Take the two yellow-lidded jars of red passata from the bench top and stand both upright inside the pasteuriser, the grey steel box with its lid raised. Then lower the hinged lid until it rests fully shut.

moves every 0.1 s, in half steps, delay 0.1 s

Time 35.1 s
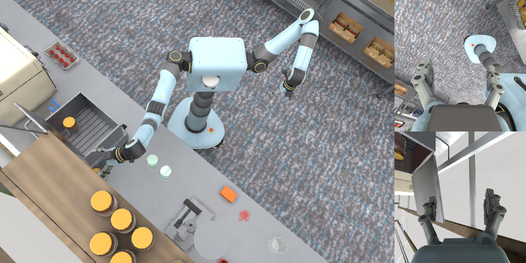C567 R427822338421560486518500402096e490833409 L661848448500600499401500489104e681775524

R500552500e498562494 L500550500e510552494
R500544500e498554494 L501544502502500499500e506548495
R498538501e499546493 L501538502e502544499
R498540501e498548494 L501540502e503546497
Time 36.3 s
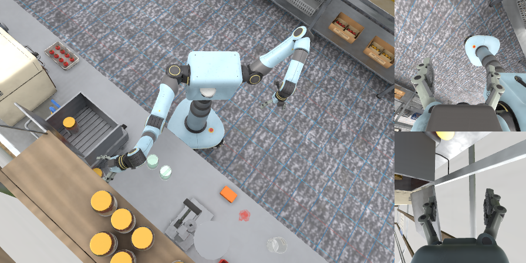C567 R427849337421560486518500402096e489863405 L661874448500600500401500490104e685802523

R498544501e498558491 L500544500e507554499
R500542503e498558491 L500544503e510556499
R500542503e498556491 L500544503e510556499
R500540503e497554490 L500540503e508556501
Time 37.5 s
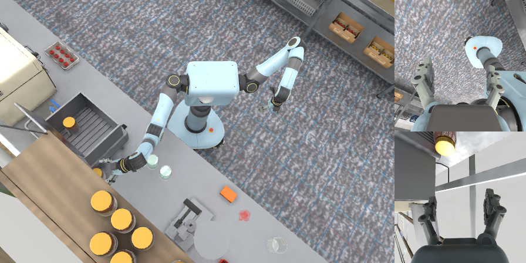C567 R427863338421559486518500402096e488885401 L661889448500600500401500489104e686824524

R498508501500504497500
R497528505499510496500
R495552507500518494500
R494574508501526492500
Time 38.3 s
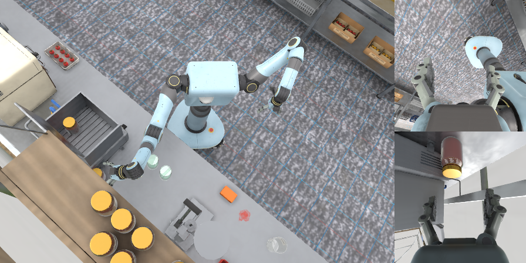C567 R425883340425566505493499400096e487889402 L661889448500600500401500490104e686824523

R500580516501530492500
R502564514499522493500
R501542510499516496500
R500520506
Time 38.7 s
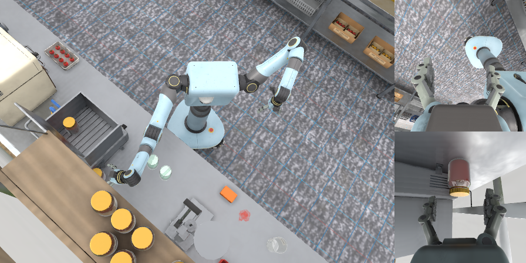C567 R425898343431570518474500403096e486890402 L661889448500600500401500490104e686824523

hold
hold
hold
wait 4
R484512506500508500500
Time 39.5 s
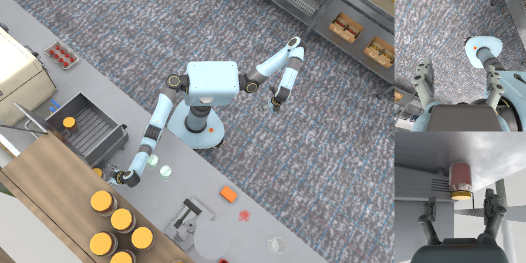C567 R425900343432571520472500404096e486891402 L661889448500600500401500490104e686824523

R469526510502514499500
R457542518502512499500
R457548518
R456554516
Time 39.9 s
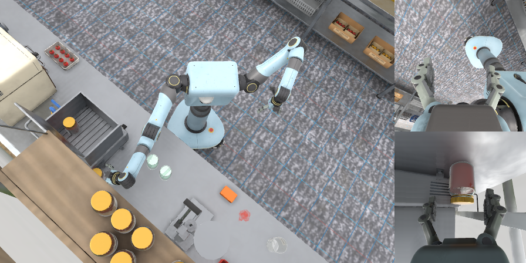C567 R419906346434571525465501406096e484887403 L661889448500600500401500490104e686824523

R459548513
R469538513
R478526508
R488514505
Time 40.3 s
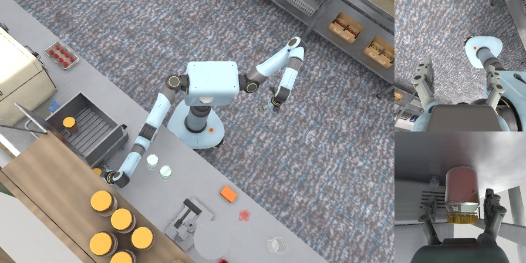C567 R411916348434571525465501406096e479895405 L661889448500600500401500489104e687824523

hold
hold
R498500501499500498460
R498500501499500498460
R498500501500500500460
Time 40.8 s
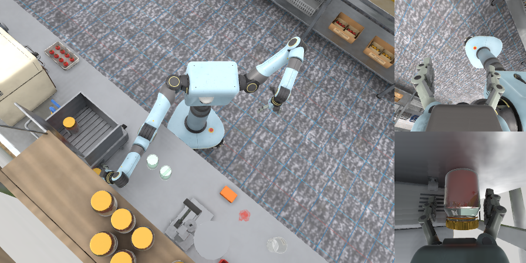C567 R411916348434571525465501406096e478895406 L661889448500600500401500489104e686824523

R500500500500500500460
R501500502500500500460
R501498502498500501490
R500498500498500501490
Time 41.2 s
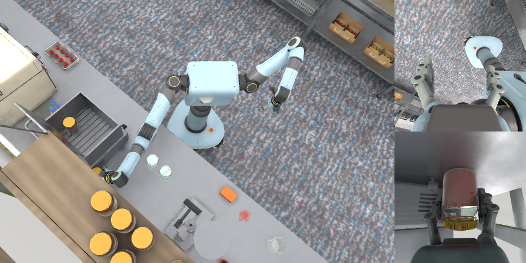C567 R410916349434571525465501406071e478895406 L661889448500600500401500490104e686824523

R500498500500500500490
hold
hold
R500498500
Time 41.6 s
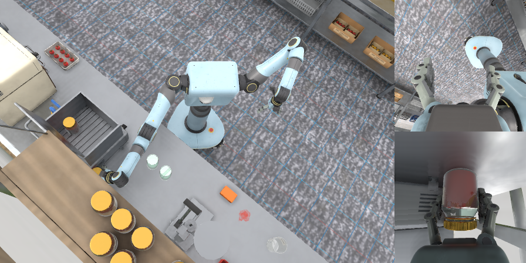C567 R410916349434571525465501406071e478895406 L661889448500600500401500489104e687824523

hold
hold
R507476496
R518454493
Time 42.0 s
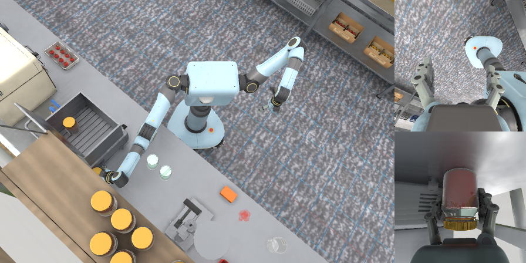C567 R410916349434571525465501406071e478895406 L661889448500600500401500490104e686824523

R524434488498496501500
R524432485500488500500 L501500502498500501500
R517446480500480500500
R509466479500472500500
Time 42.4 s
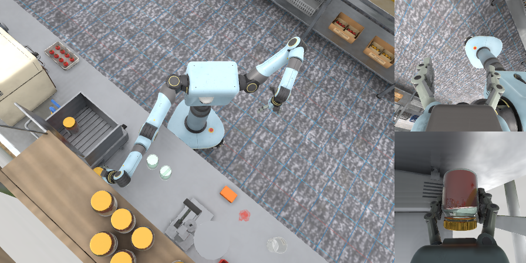C567 R414906346433571522469501405071e481890404 L661889448500600500401500489104e687824523

R505482481500468500500
R501486483500466500500
R501494489499466498500
R502504493499468498500
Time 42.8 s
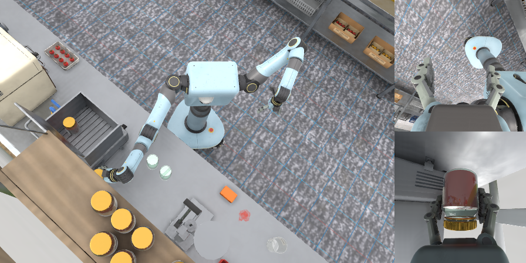C567 R416901342430571508490501401071e480896405 L661889448500600500401500490104e687825524

R505518496500474500500
R504522499501482502500
R504516502500490500500
hold
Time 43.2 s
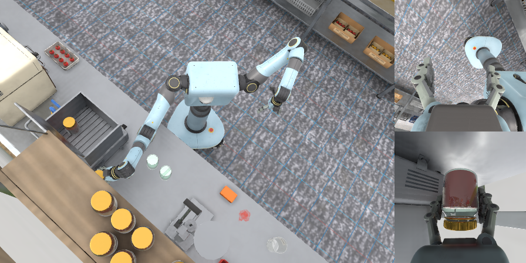C567 R416904341430571493510500400071e476908409 L661889448500600500401500489104e687825524

R501498502
hold
hold
R501494502 L501498502
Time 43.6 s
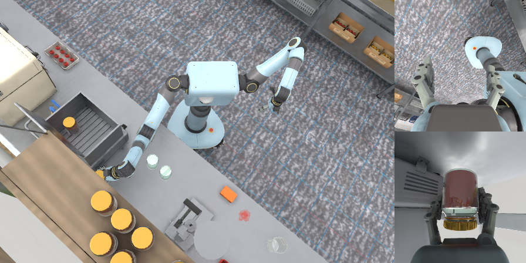C567 R416905341430571493510500401071e476908409 L661889448500600500401500489104e687825524

R501488502 L500492503
R501482502e501482502 L500486503e495482504
R500474503e503472503 L500478503499500498500e497472503
R500466503e504462505 L501472502e498464501
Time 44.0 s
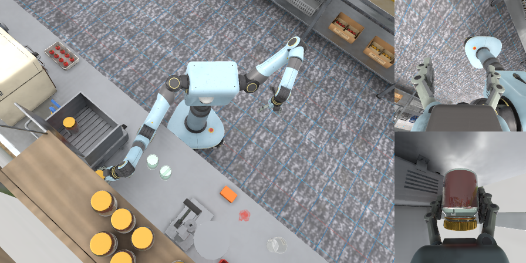C567 R417904341430571493510500401071e476906409 L661888448500600500401500490104e686823524

R503464503e504458505 L503466503e496458501
R503458500e504450505 L501458502e494452502
R501450502e505444503 L500452503e490446503
R501442502e505440503 L500448503e485442504
